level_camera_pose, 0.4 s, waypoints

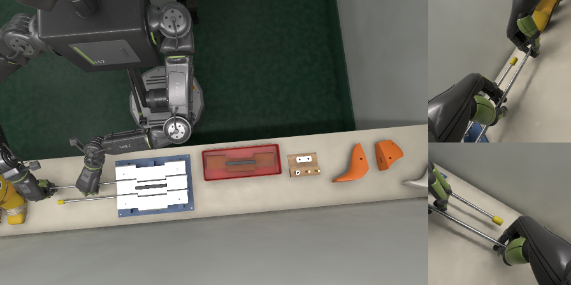R -641 976 -91, 18 98 1, 9 0 -100, 0, tips 8 46 121, 18 46 122, 7 44 67, -10 42 60, -21 40 54. L -484 967 -82, -7 94 -34, 49 33 81, 5, tips 15 -37 124, 24 -57 125, 6 -57 125, -10 -40 65, -21 -40 58. Base. Camera 1861, 0 100 9, 100 0 0
R340744227518598501509500400000t500500500i500500500m500500500r500500500l500500500 L379742229493594466549533581005t500500500i500500500m500500500r500500500l500500500 B500500500

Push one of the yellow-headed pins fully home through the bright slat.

Rt511501500i500502501m500500498r500501498l500501499 L379743229493594466549532581010t499503500i500498500m500498500r500500502l501501502
